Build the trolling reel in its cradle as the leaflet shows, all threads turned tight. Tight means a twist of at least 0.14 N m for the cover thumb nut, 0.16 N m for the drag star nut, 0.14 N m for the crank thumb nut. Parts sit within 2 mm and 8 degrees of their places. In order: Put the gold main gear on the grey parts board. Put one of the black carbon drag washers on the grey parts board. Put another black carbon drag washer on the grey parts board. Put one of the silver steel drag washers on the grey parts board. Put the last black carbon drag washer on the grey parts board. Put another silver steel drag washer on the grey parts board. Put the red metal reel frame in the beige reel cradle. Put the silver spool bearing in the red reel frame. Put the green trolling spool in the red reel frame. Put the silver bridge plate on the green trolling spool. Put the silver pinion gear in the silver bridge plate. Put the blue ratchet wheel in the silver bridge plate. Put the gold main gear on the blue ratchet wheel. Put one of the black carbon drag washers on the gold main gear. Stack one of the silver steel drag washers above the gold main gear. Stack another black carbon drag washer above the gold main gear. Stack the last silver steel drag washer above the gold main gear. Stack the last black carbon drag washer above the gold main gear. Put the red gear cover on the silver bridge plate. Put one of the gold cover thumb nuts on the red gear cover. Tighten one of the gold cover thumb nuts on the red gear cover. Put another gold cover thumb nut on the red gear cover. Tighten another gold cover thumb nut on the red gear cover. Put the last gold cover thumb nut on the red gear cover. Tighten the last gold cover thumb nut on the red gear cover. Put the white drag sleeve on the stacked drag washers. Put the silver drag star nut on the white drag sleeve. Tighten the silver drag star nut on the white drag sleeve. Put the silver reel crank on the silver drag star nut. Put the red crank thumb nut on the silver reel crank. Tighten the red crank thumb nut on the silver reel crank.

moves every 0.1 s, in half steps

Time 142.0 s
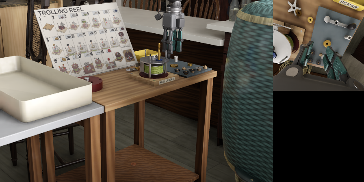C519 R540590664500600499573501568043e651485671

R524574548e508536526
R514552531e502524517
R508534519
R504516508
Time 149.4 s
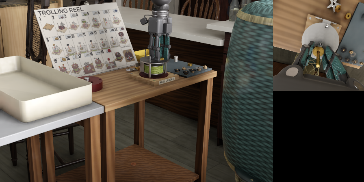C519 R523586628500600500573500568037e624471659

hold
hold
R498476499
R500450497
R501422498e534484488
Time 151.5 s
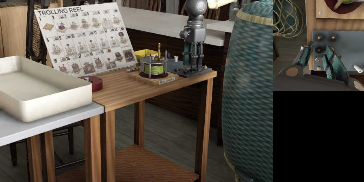C519 R559599649500600500454500589040e671510682

hold
hold
hold
R500500500
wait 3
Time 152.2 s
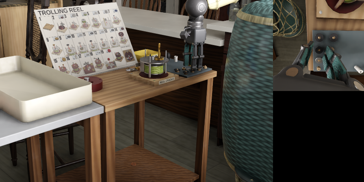C519 R560599649500600500454500589040e671511683

R502504504
R503510510
R501518508
R500522503
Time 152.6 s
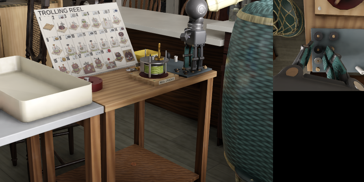C519 R560602651500600500454500589040e672512683

R500518497
R500512497
hold
hold
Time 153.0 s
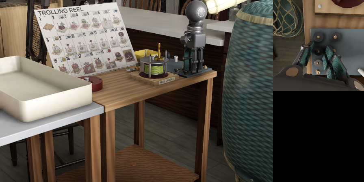C519 R560604651500600500454500589040e671513684

R500500500501500498480
hold
hold
hold
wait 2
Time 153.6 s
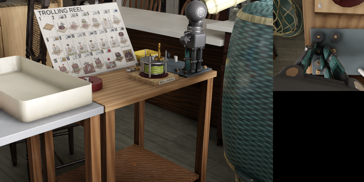C519 R560605651501600500454500589025e670512684

R498486499
R498468499
R492450494500506500500
R480436487500516500500e491468488
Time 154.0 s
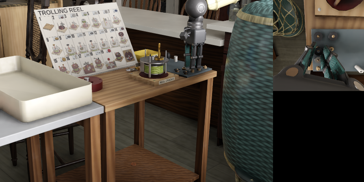C519 R559599650500600500455500589025e671510682

R460418477500532500500e466446482
R444408468500546500500e446424472
R430406459500556500500e431410462
R424414455500562500500e423410456
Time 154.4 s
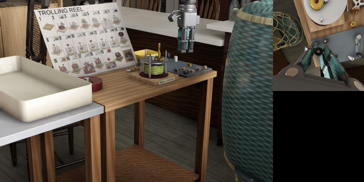C519 R548580644500600500485500599025e661495676

R416426451500568500500e413410449
R410440449499570502500e410414444
R418464453499566502500e414428447
R432486461499556502500e426446456
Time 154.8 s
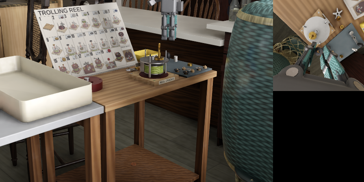C519 R530567633501600500534499594025e641476665

R452504474499540502500e445468470
R471512485499526502500e463484482
R488510493e485494493
R497504498502504501500e496500499
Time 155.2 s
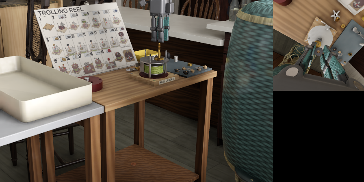C519 R523568629501600500553500585024e633471660

Re502502501
R500500500500500500500
hold
hold
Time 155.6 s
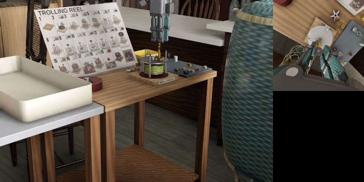C519 R523568629500600500554500584024e633472660

hold
R500502497
R500502493
R499506492
R499508494
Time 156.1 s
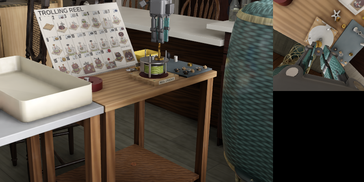C519 R523569628500600500554500584024e632471660

R498510499
R500510500
R500512500
R500512500
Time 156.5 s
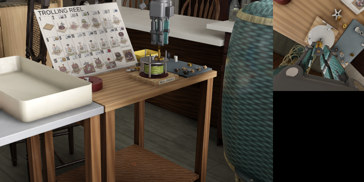C519 R523571628501600500554500584025e631472660

R500508500
hold
hold
hold
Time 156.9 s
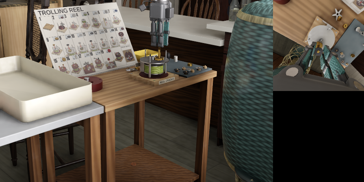C519 R523573628500600500554500584025e631472660

R500514500
R500532500
R500546500
R500550500e480512513
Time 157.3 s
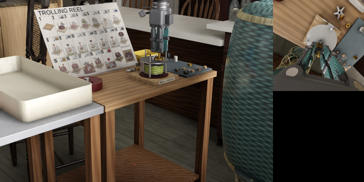C519 R523580628501600500554500584025e628472661

R500540500
R500524500
R501512498
R500506500
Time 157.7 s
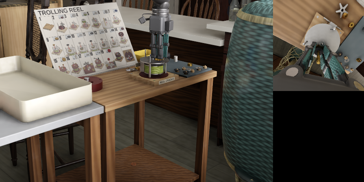C519 R523584628500600500554500584024e626474662

R500504500
hold
hold
R500500500
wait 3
R500500500500500500510
R500500500500500500508
hold
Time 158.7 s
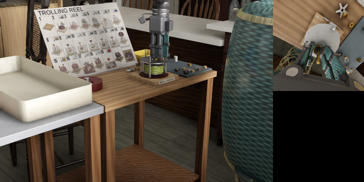C519 R523584628500600500554500584035e626474662

hold
hold
hold
R498478499
R498454499
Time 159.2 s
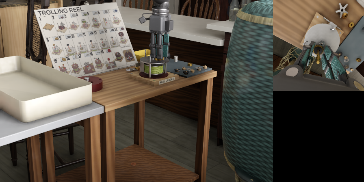C519 R523583628500600500554500584033e626473662

R501428498e530486490
R503418500500500500507e536488489
R517436511500502500500e545492494
R537464524500506500500e556502502
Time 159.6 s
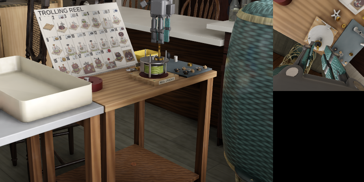C519 R524568629500600500554500584033e634471660

R562496540500510500500e575516514
R578524552500514500500e585528520
R586542556500514500500e587536521
R583552553501514498500e585540524
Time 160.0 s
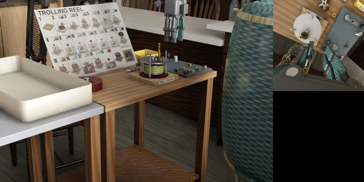C519 R540571639500600500562501579040e652476664

R580558551501514498500e577546524
R575564550501514498500e573550523
R572570547500512500500
R567574544500512500500
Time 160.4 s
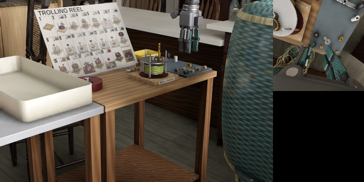C519 R556585650499600500569501572040e669488669

R558568536501510498500
R544558528501508498500e536538515
R529540517e523530513
R517526511501502498500e512518507
